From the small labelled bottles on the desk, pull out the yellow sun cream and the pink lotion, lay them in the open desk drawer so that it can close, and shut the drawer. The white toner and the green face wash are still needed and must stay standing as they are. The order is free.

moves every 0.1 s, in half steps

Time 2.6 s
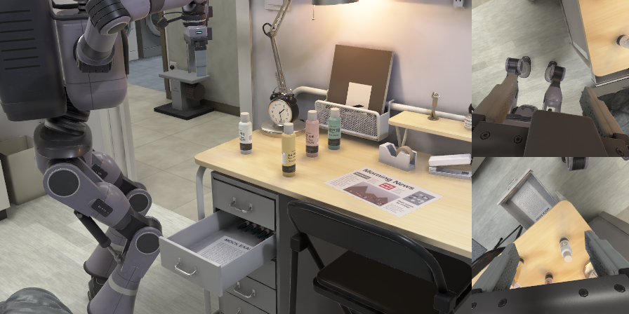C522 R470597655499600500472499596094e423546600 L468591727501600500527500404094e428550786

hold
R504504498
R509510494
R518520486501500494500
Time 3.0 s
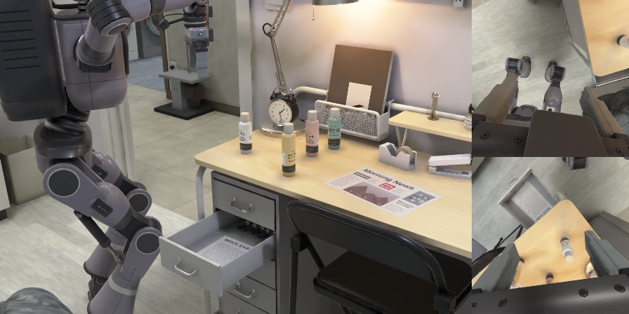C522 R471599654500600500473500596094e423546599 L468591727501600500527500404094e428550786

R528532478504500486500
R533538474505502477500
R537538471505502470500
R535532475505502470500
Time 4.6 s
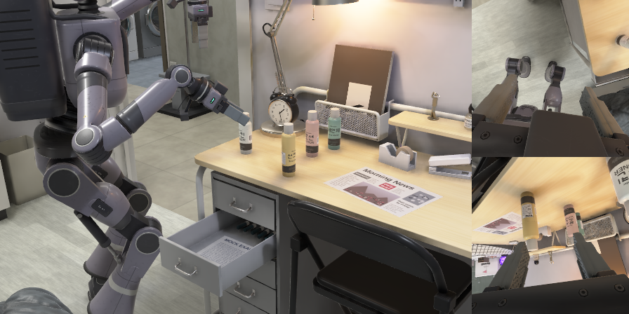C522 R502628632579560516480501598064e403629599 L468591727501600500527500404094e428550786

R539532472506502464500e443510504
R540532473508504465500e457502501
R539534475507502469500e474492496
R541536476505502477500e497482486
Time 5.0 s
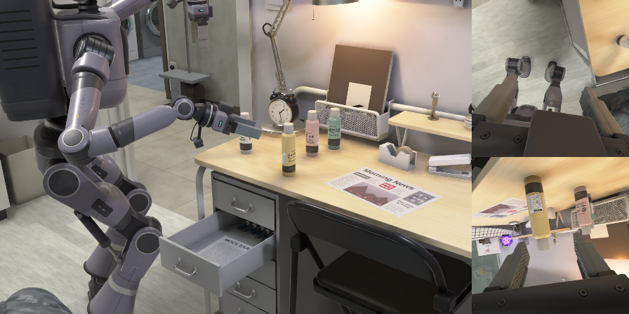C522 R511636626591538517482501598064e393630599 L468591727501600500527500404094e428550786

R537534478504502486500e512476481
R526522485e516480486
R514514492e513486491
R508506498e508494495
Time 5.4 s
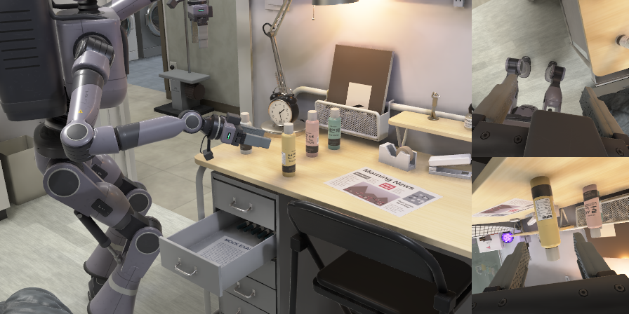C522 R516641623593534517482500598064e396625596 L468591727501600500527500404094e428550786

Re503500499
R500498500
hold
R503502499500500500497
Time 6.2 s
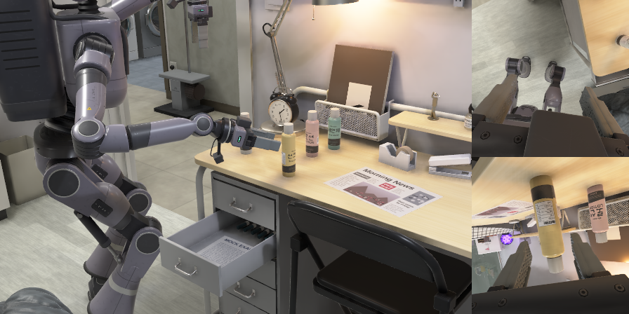C522 R525644623593534517482500598056e403623595 L468591727501600500527500404094e428550786

R558522506e557502510
R548518506e546506513
R535512505e533506511
R519506503e519504507
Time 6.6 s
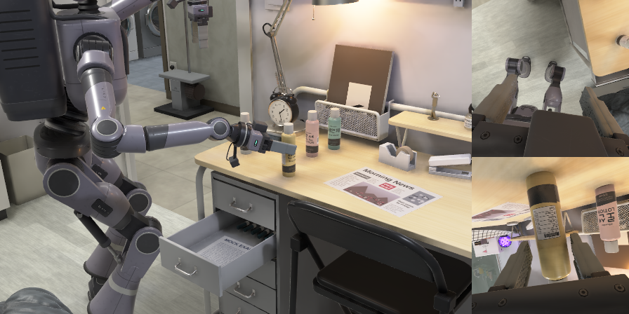C522 R534647625593534517482500598056e413624597 L468591727501600500527500404094e428550786

R508504503e508502503
R502502501e503500499
hold
R500500500500500500477
hold
R500500500
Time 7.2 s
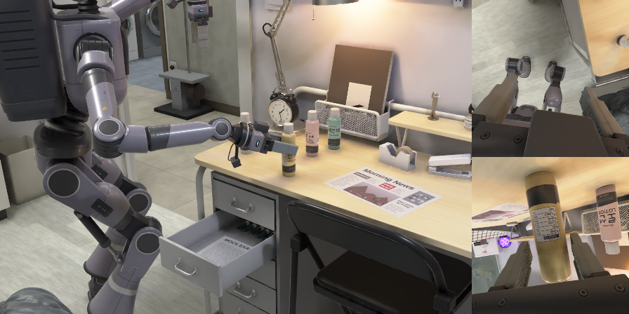C522 R535647625593534517482500598056e415624598 L468591727501600500527500404094e428550786

hold
hold
hold
R498498499
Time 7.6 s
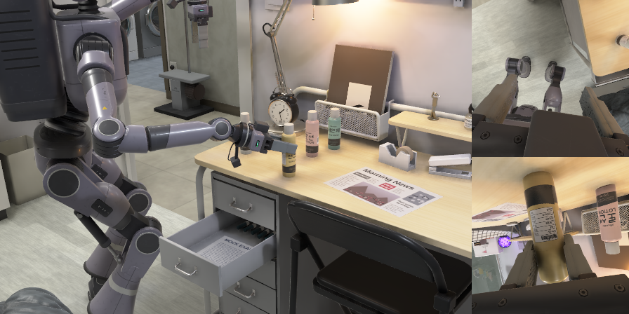C522 R535647625593534517482500598038e415624598 L468591727501600500527500404094e428550786

R494490499499500502494
R482478496501502503500
R463468491505504508500
R449468484508508514500e461478480
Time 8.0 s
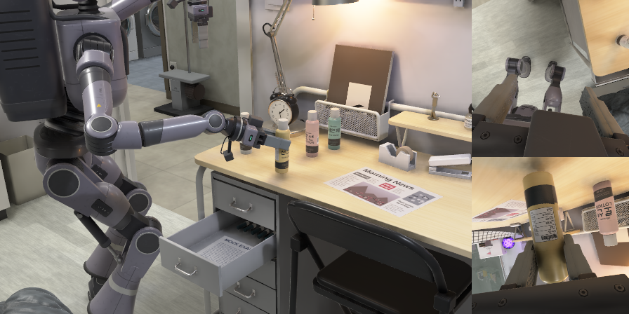C522 R530643623592537516484498599038e411621595 L468591727501600500527500404094e428550786

R439476481512512522500e456482484
R435490480514516527500e458486488
R435504483515518528500
R437514484517518530500
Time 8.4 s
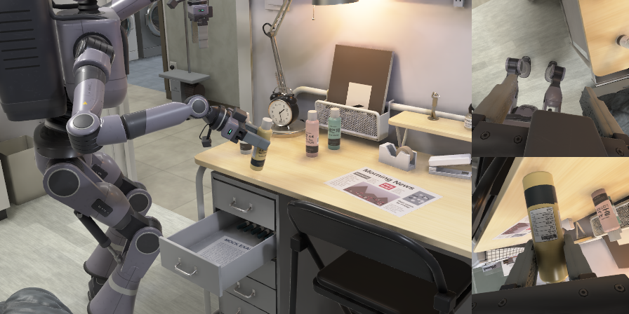C522 R514641619583555509499485599038e402618592 L468591727501600500527500404094e428550786

R437522487516518531500
R441530489514518530500
R444540491515518528500
R448548496517518530500
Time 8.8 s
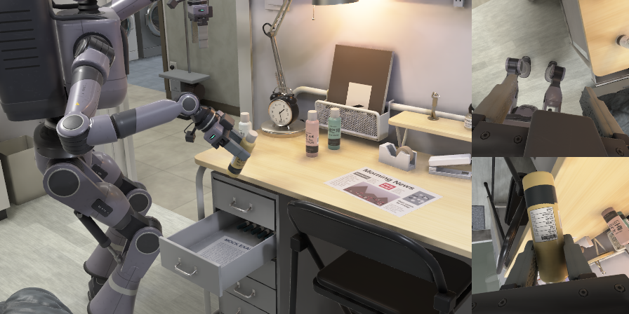C522 R501648616570572506517476595038e396619592 L468591727501600500527500404094e428550786

R453552499516518531500
R458554499514516530500
R462556500514516530500
R464558501516518531500
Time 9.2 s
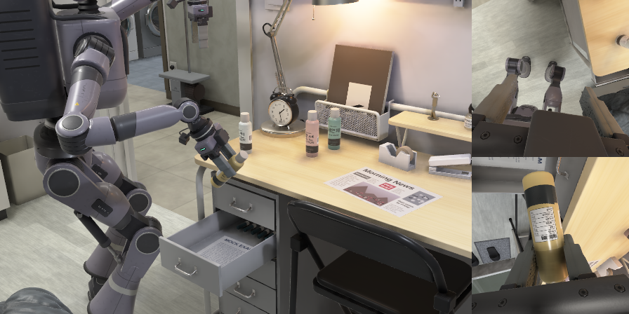C522 R492661616552585507536471589038e395619592 L468591727501600500527500404094e428550786

R466560505517518530500
R471562505515518528500
R473560505514516530500
R474560507516516531500e523508505
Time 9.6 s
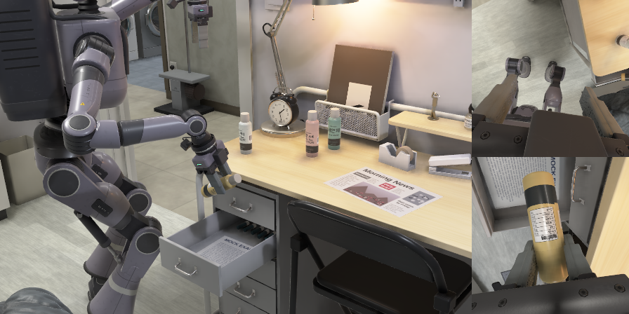C522 R486675617532594511554472580038e398619592 L468591727501600500527500404094e428550786

R476558508515518528500
R478560509515518528500
R481560507515518528500
R481560507516518531500
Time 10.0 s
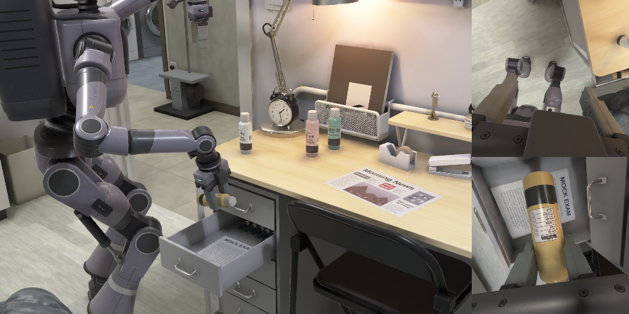C522 R481688619512597519570478568038e404622594 L468591727501600500527500404094e428550786

R482560510516516531500
R482562510515516528500
R483568508515518528500e530542535
R485572509513516525500
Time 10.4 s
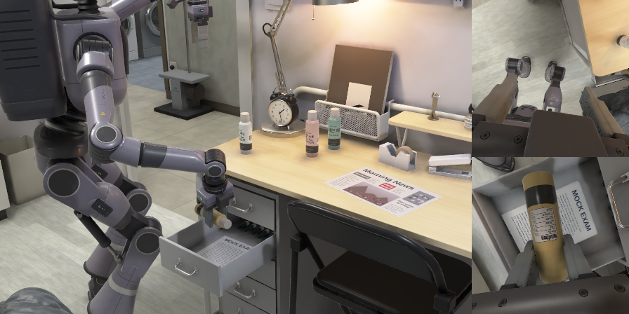C522 R476703621493595531582488555038e411629600 L468591727501600500527500404094e428550786

R488570511508510517500
R491560506
R496542502501502503500
R500524500
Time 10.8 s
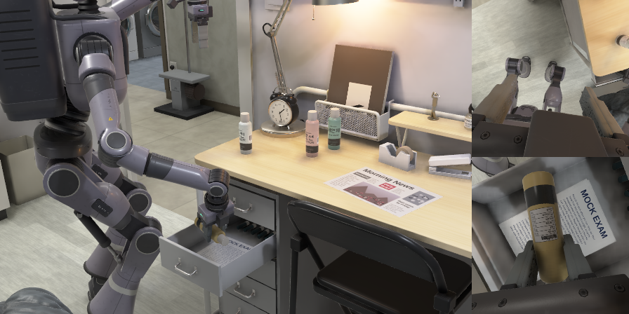C522 R475715622489594533585492552038e415635607 L468591727501600500527500404094e428550786

R500508500
hold
hold
hold
hold
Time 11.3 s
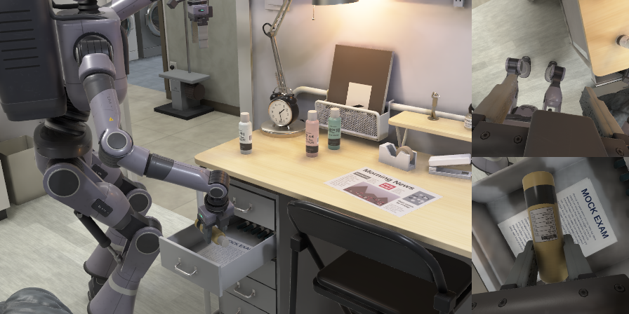C522 R475716622489594533585492552038e416635607 L468591727501600500527500404094e428550786

R500508500
R501516498
R502530501
R502544501
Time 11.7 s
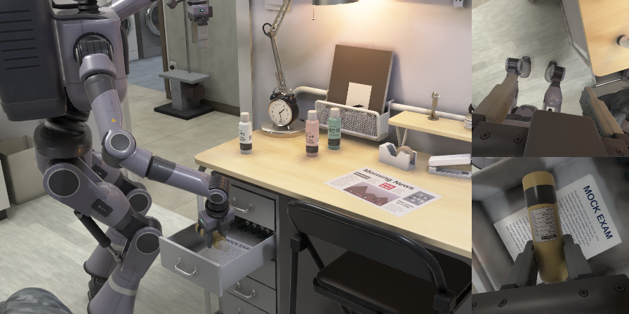C522 R475721623488594533585492552038e417636609 L468591727501600500527500404094e428550786

R500552500
R503552499
R503544499
R501530498
